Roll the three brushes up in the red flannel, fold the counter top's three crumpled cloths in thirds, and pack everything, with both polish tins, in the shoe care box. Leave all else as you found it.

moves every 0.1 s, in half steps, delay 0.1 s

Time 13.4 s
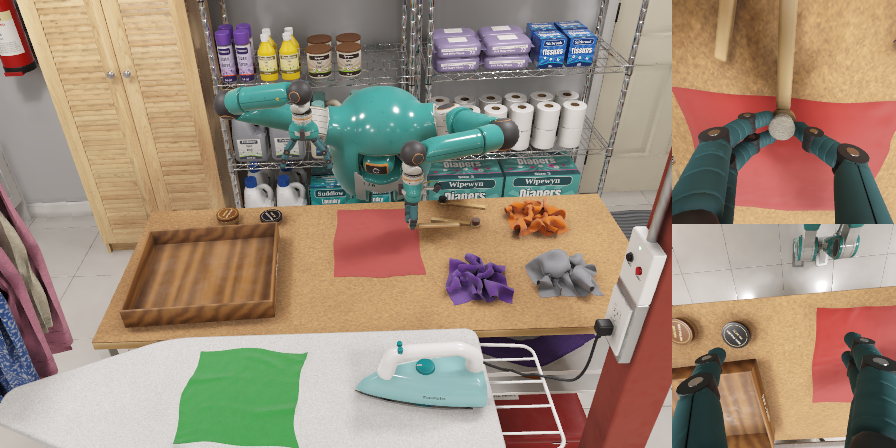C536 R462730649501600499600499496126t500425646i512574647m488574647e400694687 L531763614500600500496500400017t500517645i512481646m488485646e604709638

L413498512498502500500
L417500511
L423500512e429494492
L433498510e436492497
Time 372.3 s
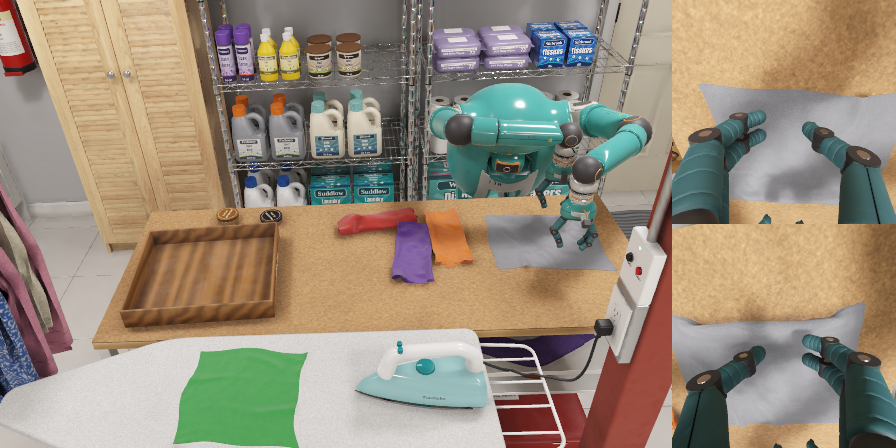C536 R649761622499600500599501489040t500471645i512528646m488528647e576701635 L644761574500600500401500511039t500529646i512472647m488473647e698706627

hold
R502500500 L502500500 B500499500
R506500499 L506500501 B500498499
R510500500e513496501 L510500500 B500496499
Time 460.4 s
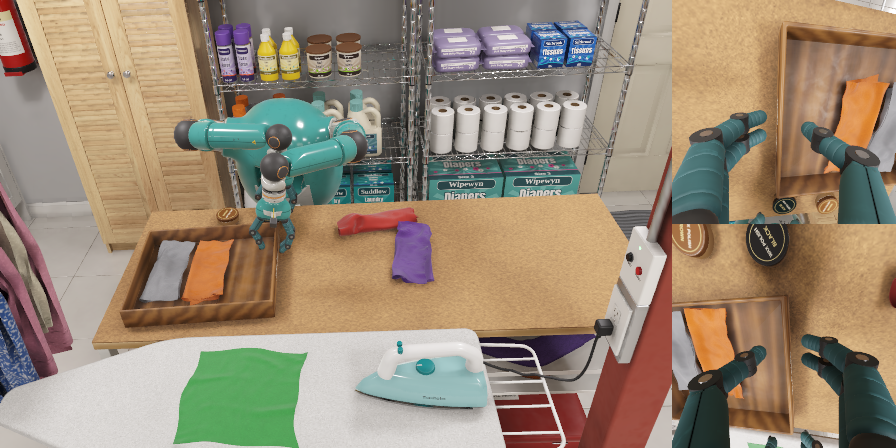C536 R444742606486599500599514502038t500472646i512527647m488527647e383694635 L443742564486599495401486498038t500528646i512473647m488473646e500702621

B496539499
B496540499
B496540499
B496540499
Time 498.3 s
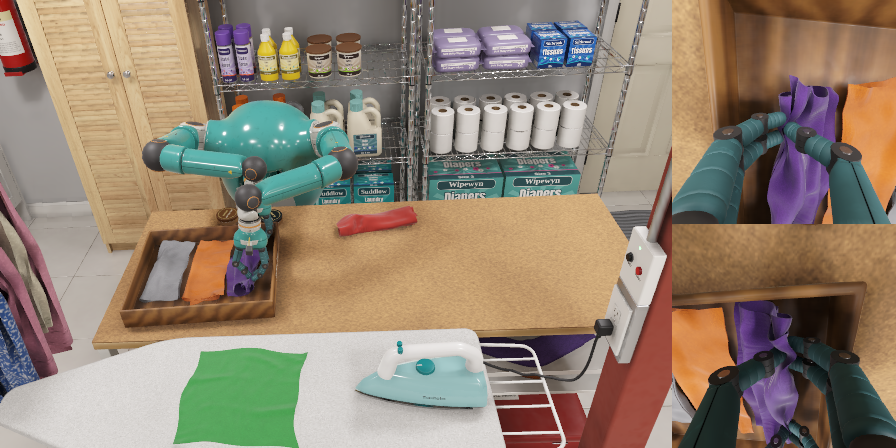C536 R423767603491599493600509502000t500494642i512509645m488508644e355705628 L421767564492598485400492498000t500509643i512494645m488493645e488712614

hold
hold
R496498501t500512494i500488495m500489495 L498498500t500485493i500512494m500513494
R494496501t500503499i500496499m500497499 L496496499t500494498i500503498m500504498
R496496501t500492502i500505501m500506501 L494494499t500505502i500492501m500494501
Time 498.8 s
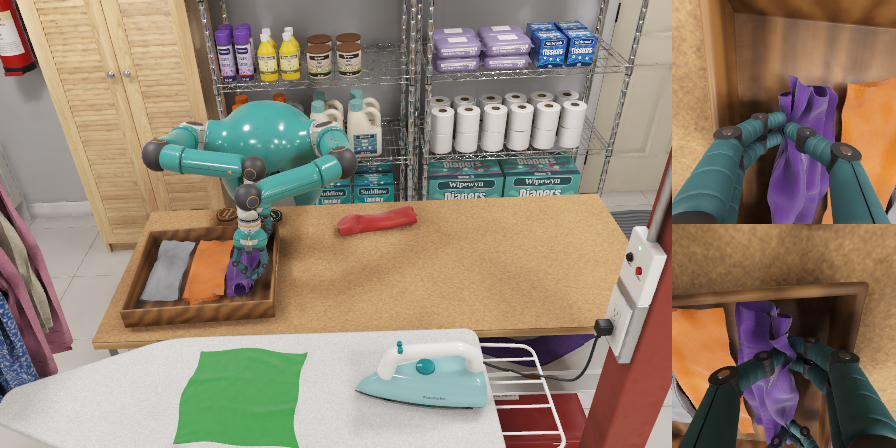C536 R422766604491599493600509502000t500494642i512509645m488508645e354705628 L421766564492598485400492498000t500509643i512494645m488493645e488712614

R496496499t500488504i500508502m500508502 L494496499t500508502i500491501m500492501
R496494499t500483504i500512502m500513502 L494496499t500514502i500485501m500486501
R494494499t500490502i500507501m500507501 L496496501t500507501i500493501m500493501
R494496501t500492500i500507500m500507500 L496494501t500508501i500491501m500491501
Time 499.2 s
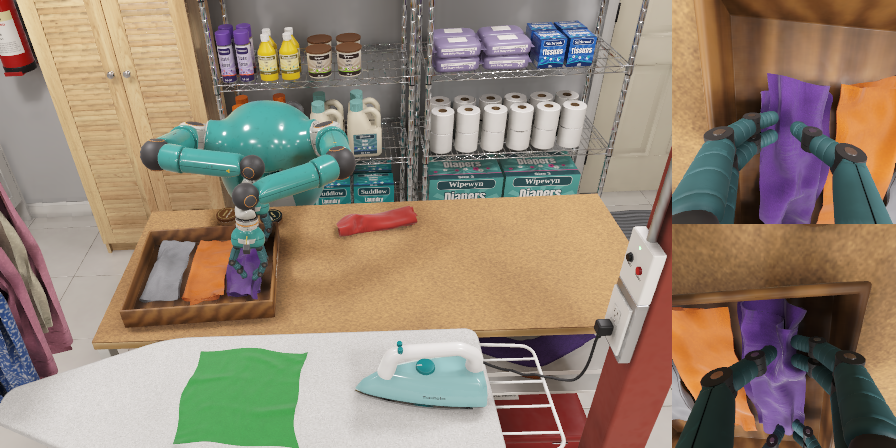C536 R421765604491599493600509502023t500479646i512519647m488519646e353705628 L420766564492598485400492498021t500520645i512482646m488482647e487711614

R496496501t500497500i500503500m500503500 L496494501i500496500m500496500
R496496499t500495500i500506500m500506500 L494496499t500506500i500494500m500494500
R496494499i500504500 L494494499
R498486500502500500500 L498486500
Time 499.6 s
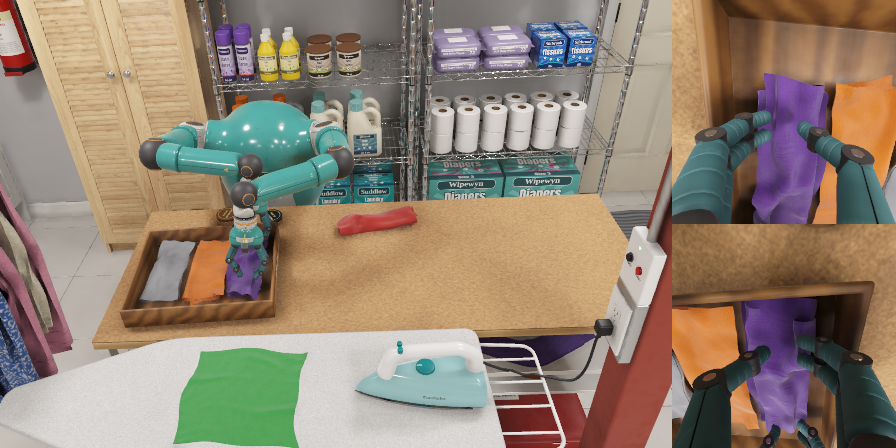C536 R420764604492599493600509502033t500474646i512524647m488524646e352704629 L418764564492598485400492498032t500525646i512476646m488476647e485711614

R502476502t500499500 L502478500504500499500
R502472500502500498500 L504474499506500499500i500499500m500499500
R500474500504500497500 L500472500505500497500
R496472499504500497500e495488505 L496470499503500495500
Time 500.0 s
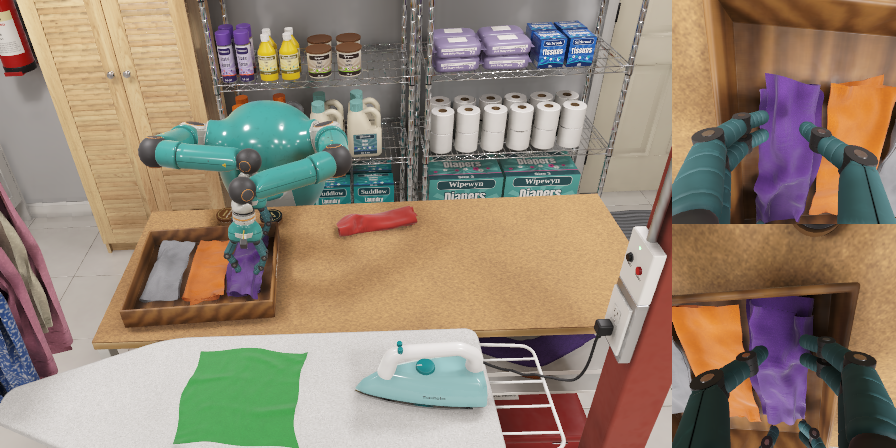C536 R420759604493600495600507502034t500474646i512525647m488525646e352703629 L419759564493599488400493498033t500526645i512475647m488475647e483709615

R494472499505500495500e491486506 L492472500503500495500
R489472498505500495500 L490472500505500497500
R485474499504500497500 L487474499505500497500
R490484500504500497500 L489484498
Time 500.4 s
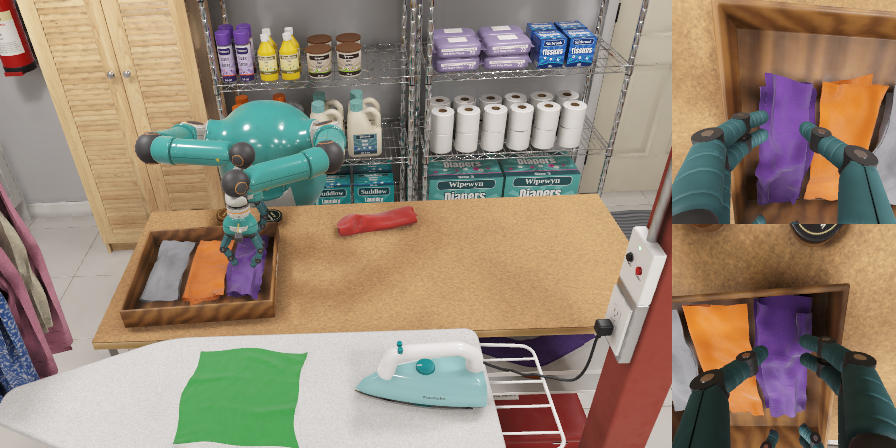C536 R418752604496600498600504502034t500474646i512525647m488525646e350700631 L417752563496600491400496498034t500526645i512475647m488475647e477706615

hold
R500500500500500500500
hold
hold
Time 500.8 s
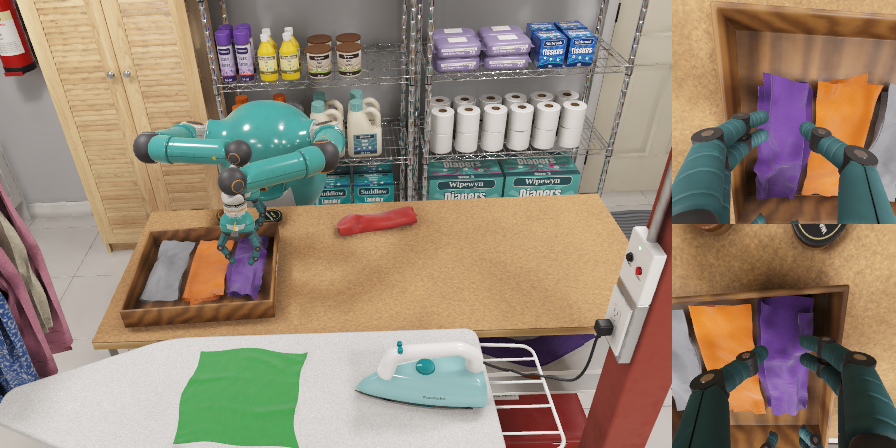C536 R418752604497600498600503502034t500474646i512525647m488525646e349700631 L416752563496600491400496498034t500526645i512475647m488475647e476706615

hold
R480492502500490500500t500492500i500509500m500508500 L505492505502490500500t500508500i500492500m500492500
R460484506502478500500t500483500i500517500m500517500 L512484508502478500500t500517500i500483500m500483500
R451482508502474498500t500476500i500524500m500524500 L513480512502474500500t500524500i500476500m500476500
R453484508502474498500t500478500i500522500m500522500 L513482514502474500500t500522500i500478500m500478500
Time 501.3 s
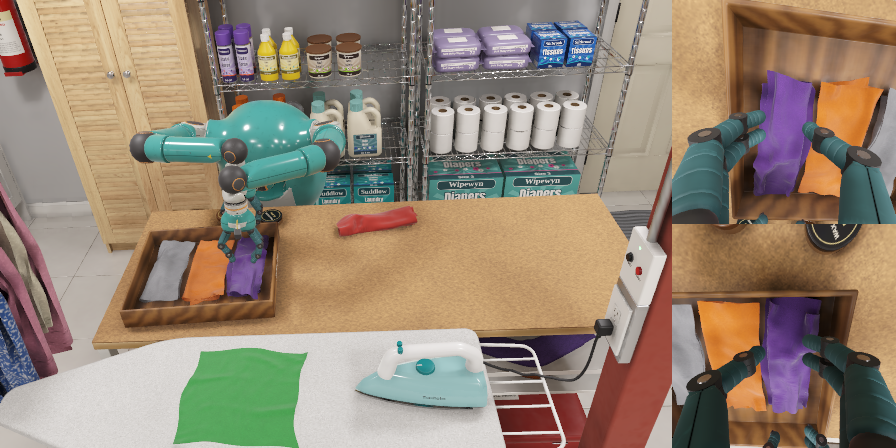C536 R412750604497600498599503513054t500464646i512535647m488535647e342700632 L418750565497600492401496487053t500536646i512466647m488466647e477704616

R456482505502474500500 L513484514502472502500
R458484505502472500500e462494516 L513484514504472501500e512482508
R460486506502472500500 L513484516504474499500
R462486506502474500500 L512484518502474500500
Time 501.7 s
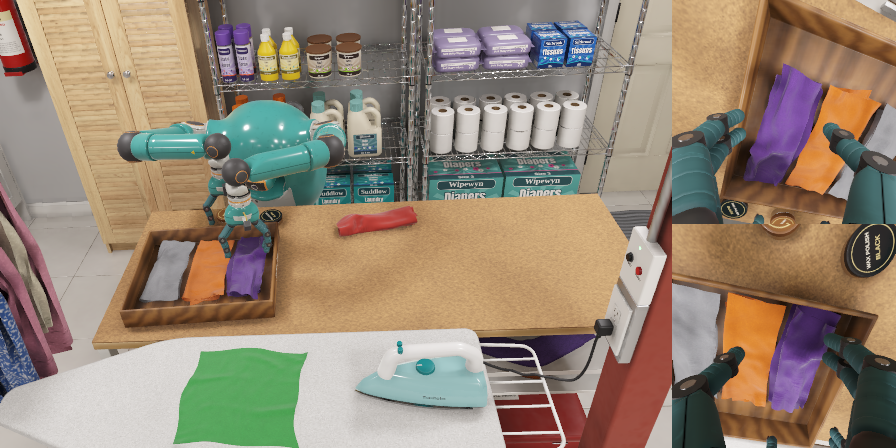C536 R403746606499600499594502533089t500446646i512552647m488552647e334700635 L421746568498600494406496467088t500554646i512448647m488448647e480701617

R466488505502474500500 L514488518502474502500
R470490504502474500500 L514490518504474501500
R476492503502474498500 L512492520504474499500
R480494500502474498500 L512494520502474500500
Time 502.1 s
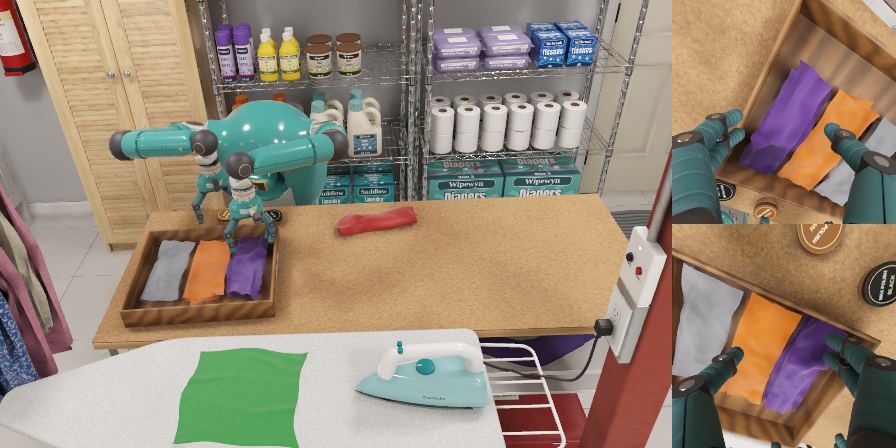C536 R395744607500600500585500553090t500446646i512553647m488553647e328701637 L424743572499600496415497447089t500554646i512448647m488447647e484699618

R484496501500474500500 L512496520502474502500
R488496500500472500500 L515498521502472502500
R488498500500470500500 L513498524502470500500
R487498499500472500500 L513498524502470500500
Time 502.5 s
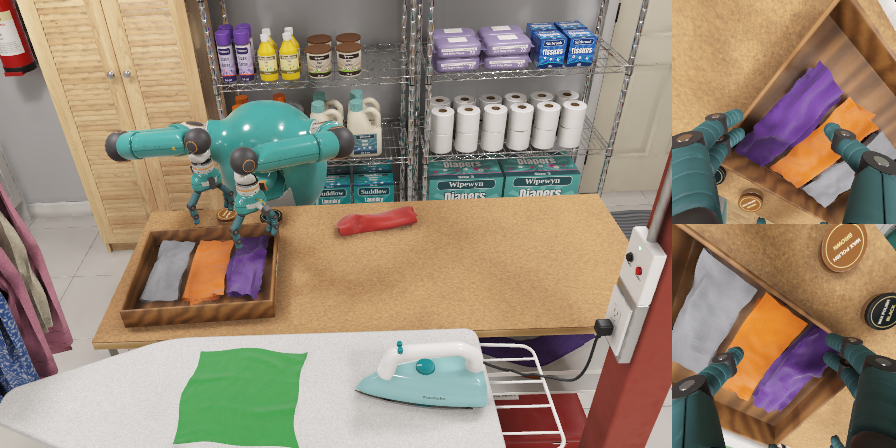C536 R392743607500600500573500568090t500446646i512553647m488553647e325702638 L427743577499600497427497432089t500554646i512447647m488447647e489697620

R487498499500472500500 L512498526502472500500
R489498498500472502500e495500503 L514498528500472500500
R489498498500472500500e495500503 L514498530500472500500
R489498496500472500500e495500503 L514498530502472502500
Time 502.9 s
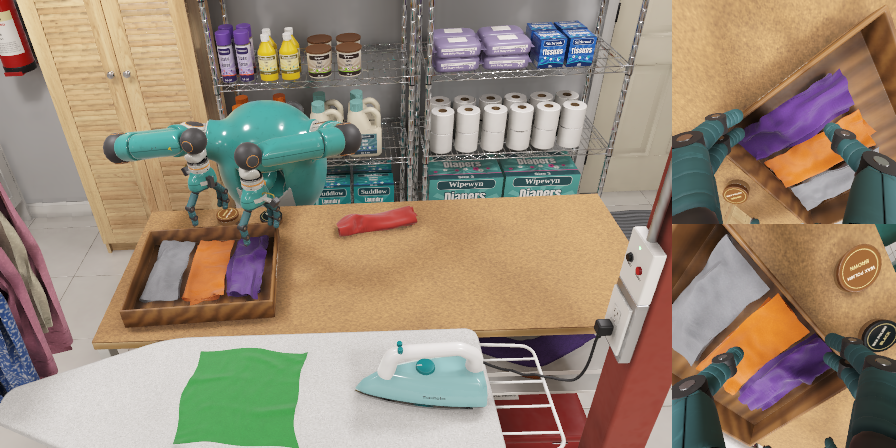C536 R389742606500600500555500584090t500446646i512553647m488553647e324703639 L430742583500600497445498416089t500554646i512447647m488447647e494695622

R491500496500470500500 L512498530502472502500
R493500495500470500500 L515498532502470500500
R491500496500472500500 L515498534502470500500
R491498496500472500500 L513500534502472500500
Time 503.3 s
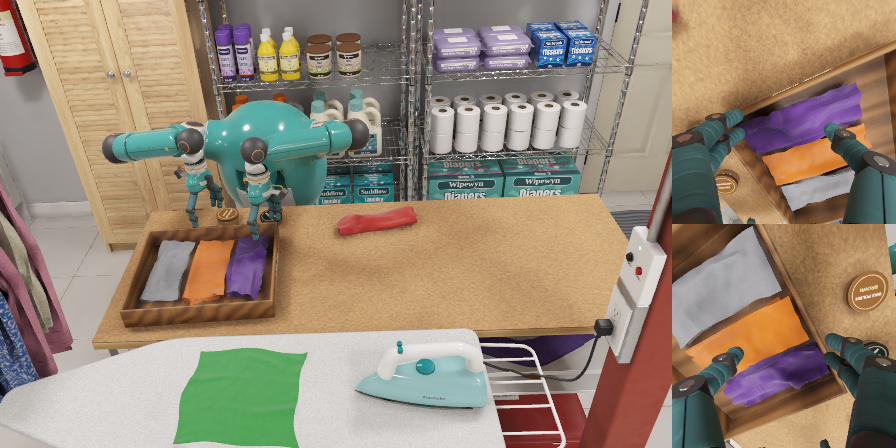C536 R387742605500600500535500594090t500446646i512553647m488553647e322704639 L433742590500600498465499406089t500554646i512447647m488447647e500694624

R493498495500472500500e497494505 L514500536502472500500
R495500495500472500500e498484509 L514498536502472500500e524486517
R495500495500470500500 L514498538500472502500e524484519
R497500495500470500500 L514500540500470502500
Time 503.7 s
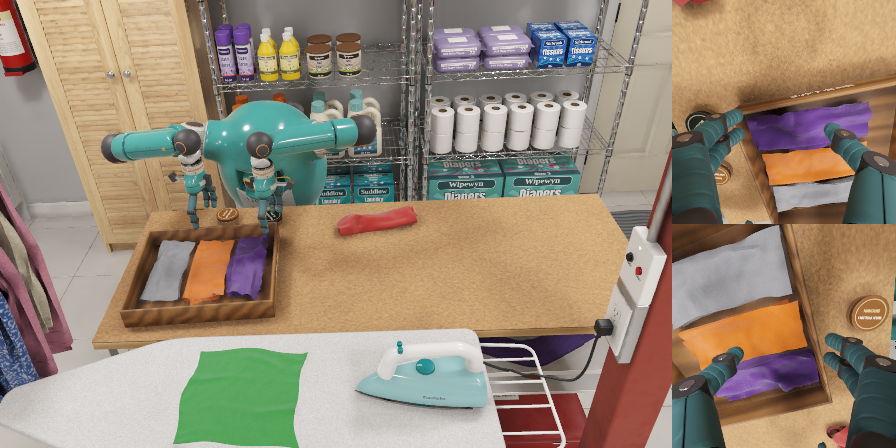C536 R386742605500600500516500599090t500446646i512553647m488553647e322703640 L436742597500600499484499401089t500554646i512447647m488447647e505691628

R496500493500472500500 L514500540502470500500
R498500492500474500500 L514498536502474500500
R499500496500484500500 L509500523502484500500
hold
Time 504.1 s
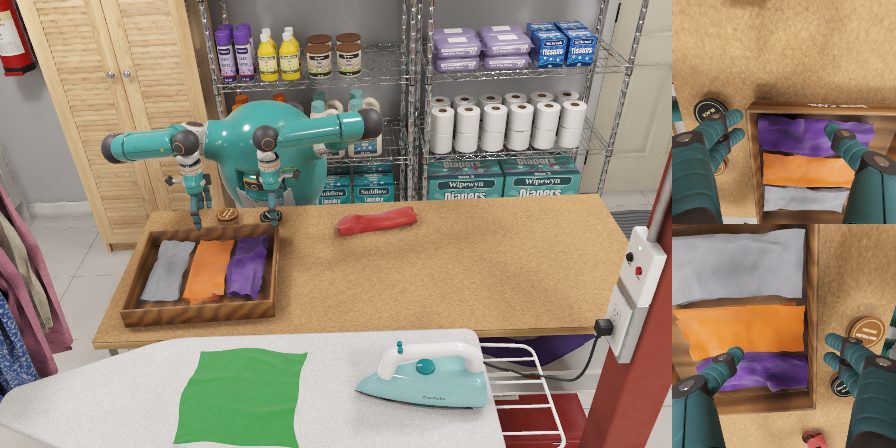C536 R385742603500600500496500600090t500446646i512553647m488553647e322704639 L439742605500600499504499400089t500554646i512447647m488447647e509690631

hold
L500500500
hold
B500502500
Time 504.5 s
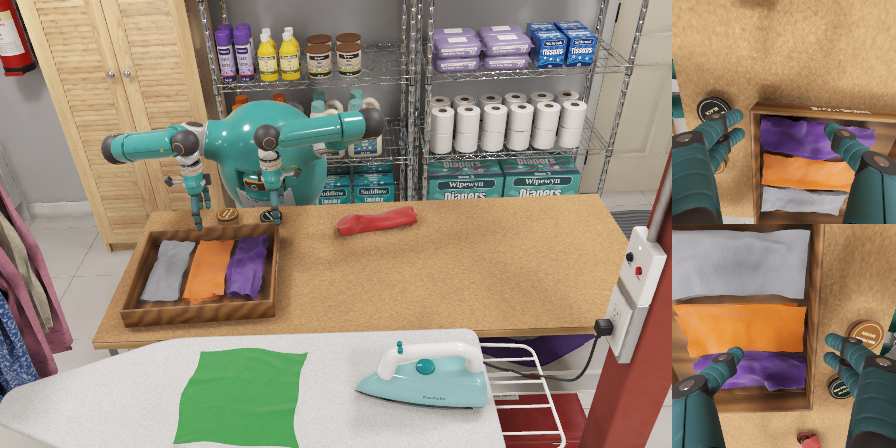C536 R385742603500600500495500600090t500446646i512553647m488553647e322704639 L439742606500600500505500400089t500554646i512447647m488447647e509690631

B499505500
B498508500
B497511501
B497514501
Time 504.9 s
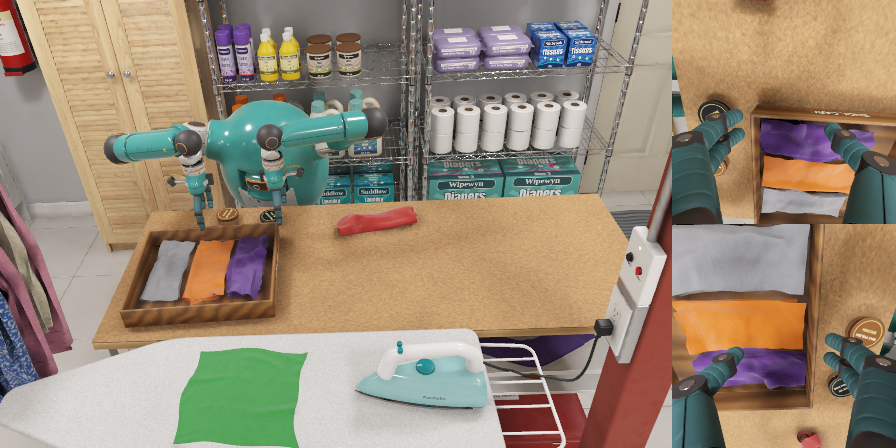C536 R390742604500600500495500600090t500446646i512553647m488553647e325704639 L443742606500600500505500400089t500554646i512447647m488447647e513690631

L500500500 B496517501
B495520501
B495523501
B494525502
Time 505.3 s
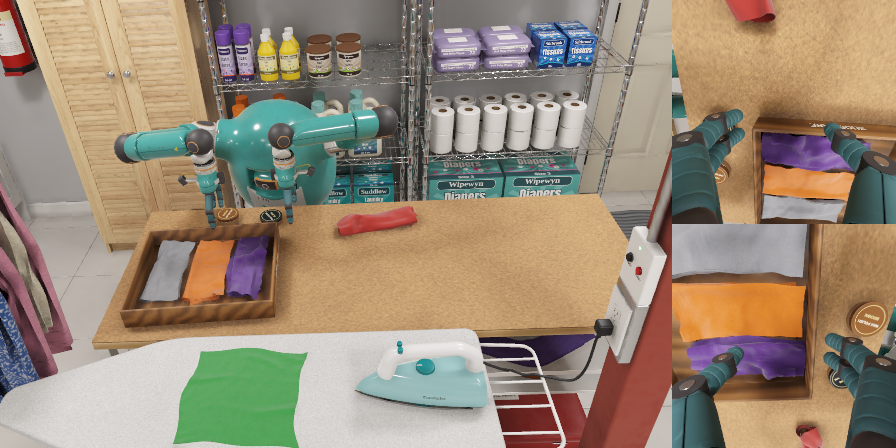C536 R398742604500600500495500600090t500446646i512553647m488553647e334704640 L451742607500600500505500400089t500554646i512447647m488447647e521690633

B494527502
B493530502
B493532501
B492533502
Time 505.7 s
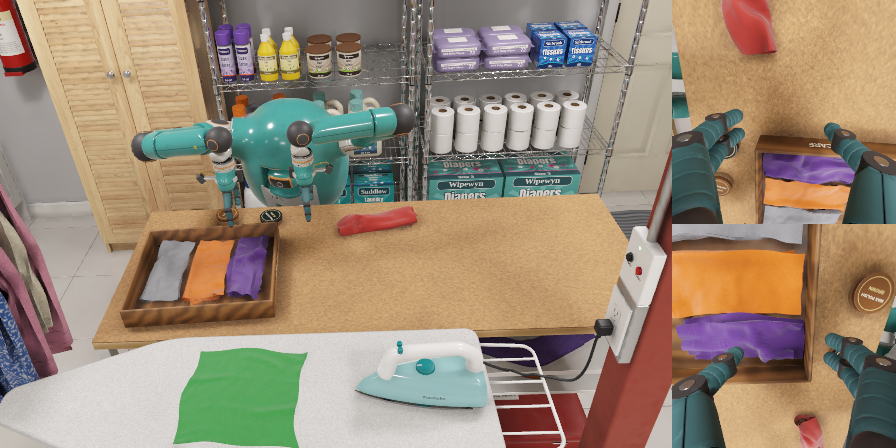C536 R414742606500600500494500600090t500446646i512553647m488553647e348704641 L467742609500600500506500400089t500554646i512447647m488447647e535690635

B492535502
B492536502
B492537502
B491538502
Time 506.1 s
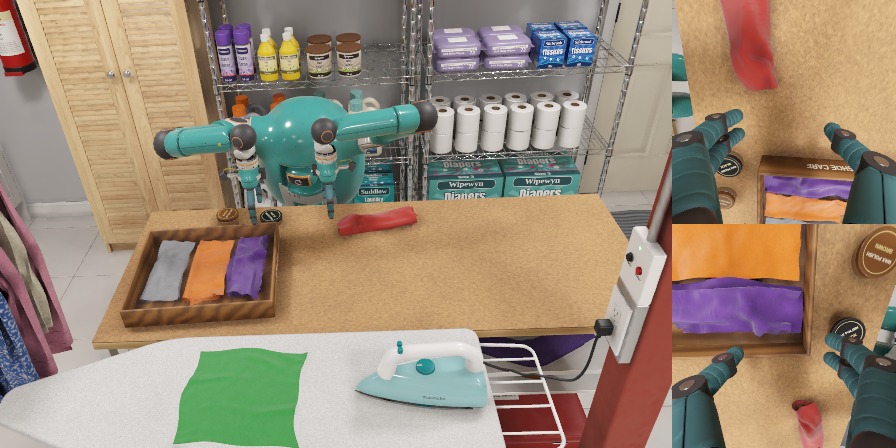C536 R428742608500600500494500600090t500446646i512553647m488553647e364704642 L482742611500600500506500400089t500554646i512447647m488447647e552690637

B491539502
B491539502
B491539502
B491539502
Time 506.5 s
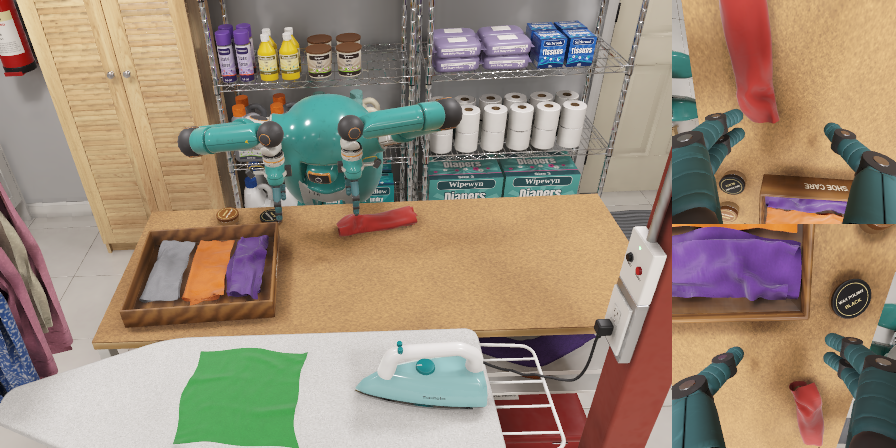C536 R447742610500600500493500600090t500446646i512553647m488553647e382704644 L500742614500600500507500400089t500554646i512447647m488447647e570690640

B491539503
B491538503
B491536502
B492535501
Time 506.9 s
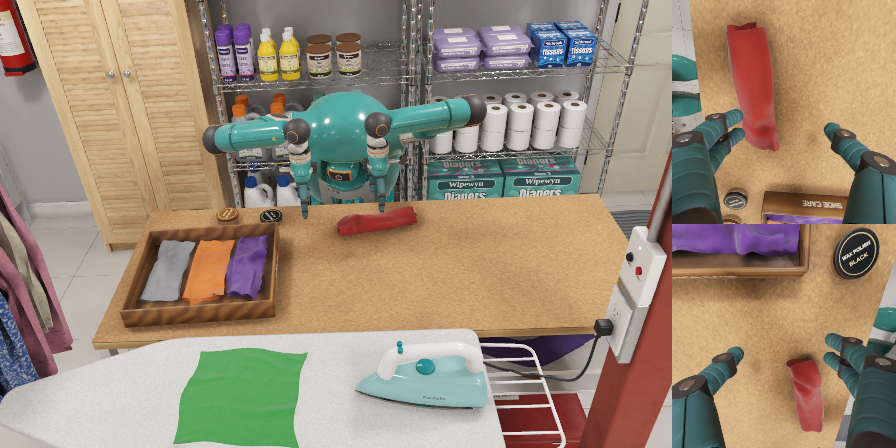C536 R467742613500600500492500600090t500446646i512553647m488553647e400704646 L520742617500600500508500400089t500554646i512447647m488447647e587690644

B493533502
B493532502
B493530502
B493528501
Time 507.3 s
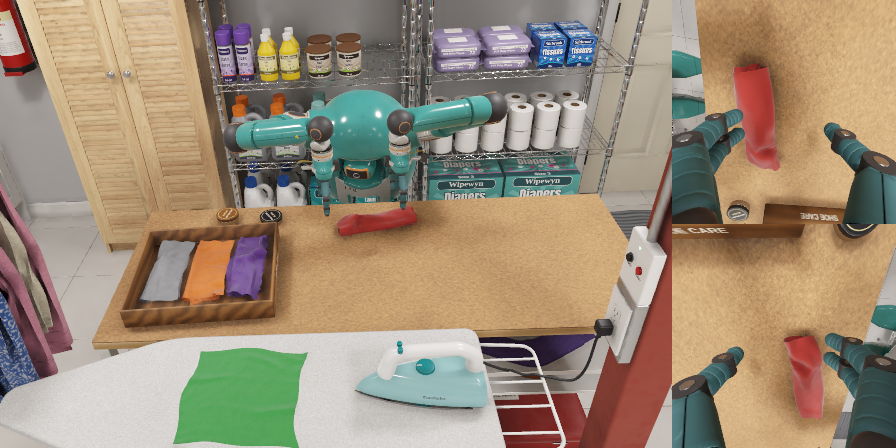C536 R480742614500600500492500600090t500446646i512553647m488553647e415704648 L533742619500600500508500400089t500554646i512447647m488447647e602690646

B494525501
B495523501
R498500498 B496520502
B496517501
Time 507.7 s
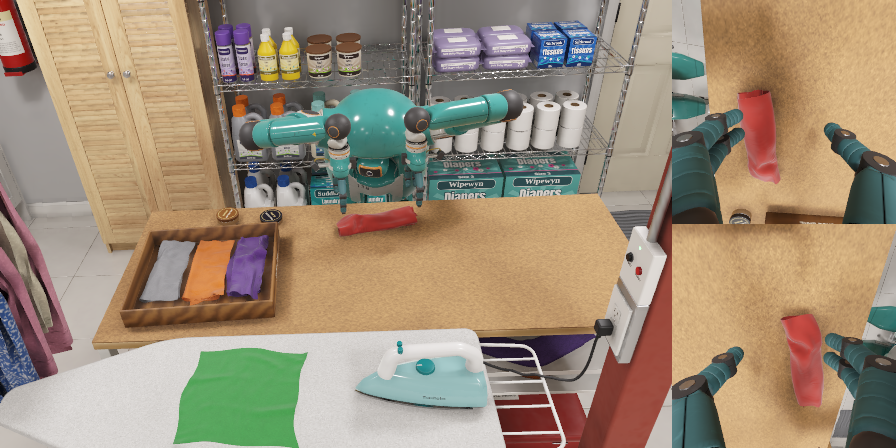C536 R491742616500600500491500600090t500446646i512553647m488553647e426704649 L545742620500600500509500400089t500554646i512447647m488447647e613690648

B497514501
B497511501
B498508500
B499505500
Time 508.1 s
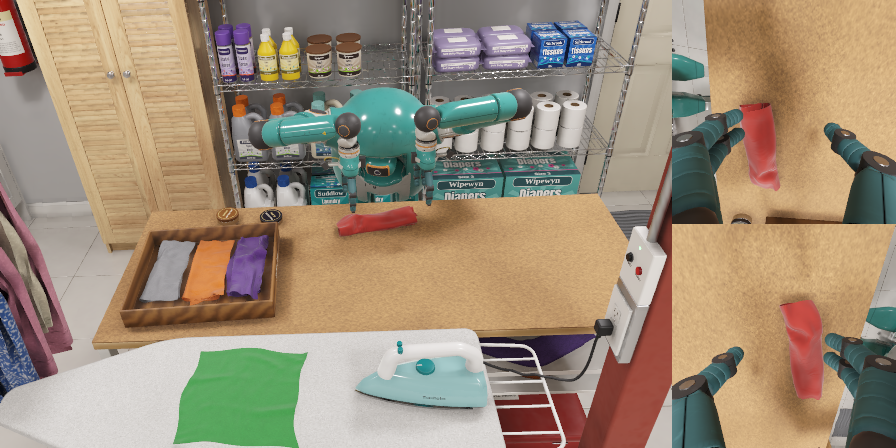C536 R496742616500600500491500600090t500446646i512553647m488553647e431704650 L549742621500600500509500400089t500554646i512447647m488447647e618690649

hold
hold
hold
hold
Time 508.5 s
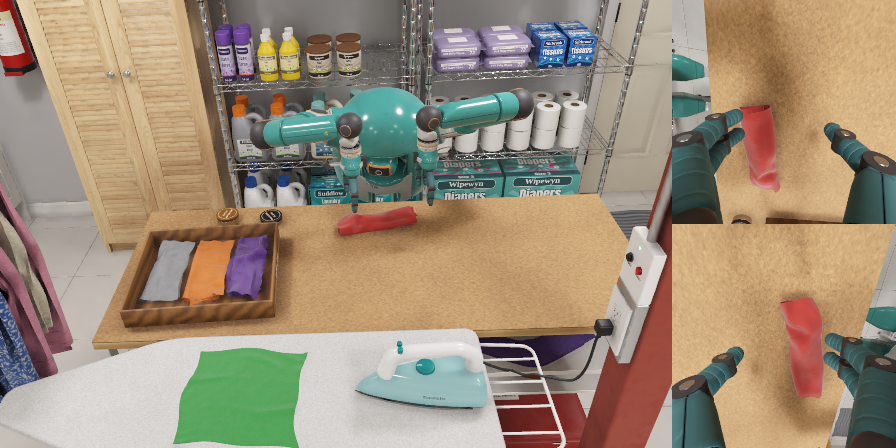C536 R496742616500600500491500600090t500446646i512553647m488553647e431704650 L549742621500600500509500400089t500554646i512447647m488447647e619690649

hold
R489516508500498500500 L497516515500498500500
R477532515500494500500 L492532528500494500500
R471538518500494500500 L489538533500494500500
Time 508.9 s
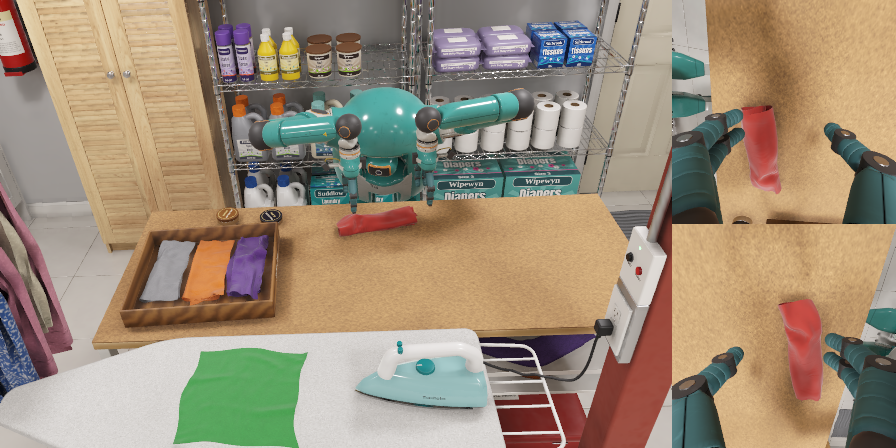C536 R493746618500600500488500599090t500446646i512553647m488553647e428706651 L548746625500600500512500401089t500554646i512447647m488447647e619690649

R473536518500494500500 L489536533500494500500
R473536518500494500500 L490536533500494500500
R473536518502494500500 L490536533500494500500
R473538518502494500500 L489538535500494502500
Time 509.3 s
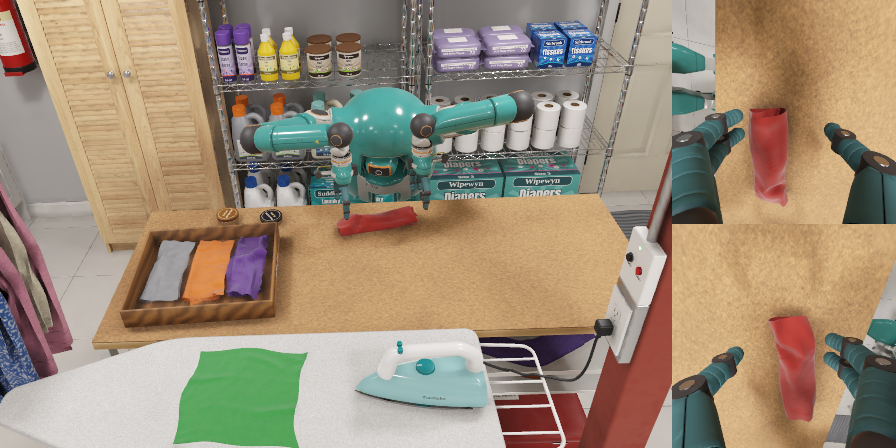C536 R488753622500600500485500599090t500446646i512553647m488553647e421710654 L546753631501600500515500401089t500554646i512447647m488447647e619692648

R475536517500494500500 L490536531500494502500
R484520512 L493520518
R495506503 L497506507
hold
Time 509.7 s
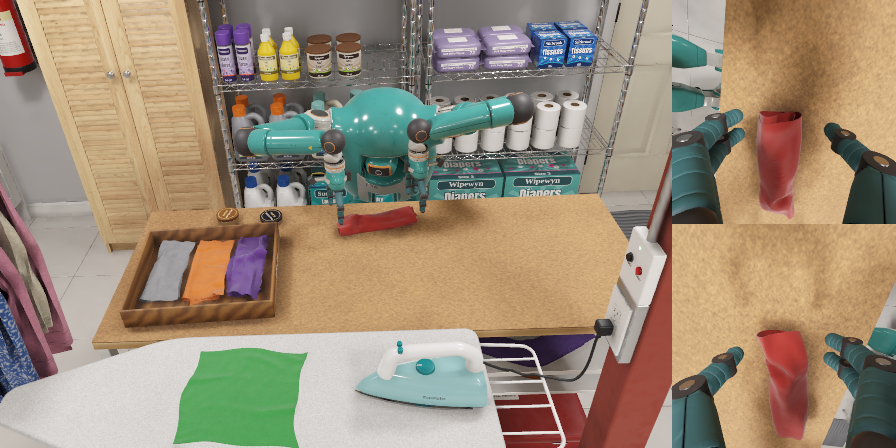C536 R484758624500600500482501598090t500446646i512553647m488553647e417713656 L545758636500600500518500402089t500554646i512447647m488447647e619693648

hold
hold
R512516500e509496494 L480516500
R524532499e514506487 L461530500
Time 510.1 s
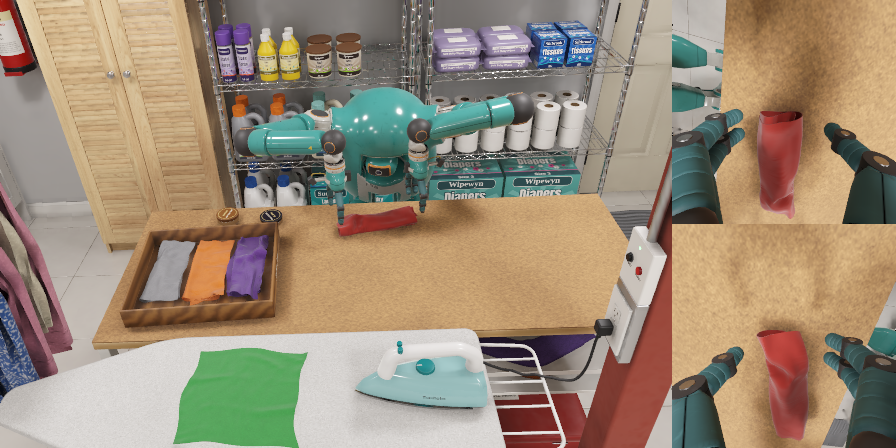C536 R485760624500600500482500598090t500446646i512553647m488553647e417712656 L543759636500600500518500402089t500554646i512447647m488447647e617693647

R524536497 L463536498e457504478
R516534499 L473534499
R510530500 L488530500
R502528500 L498528500
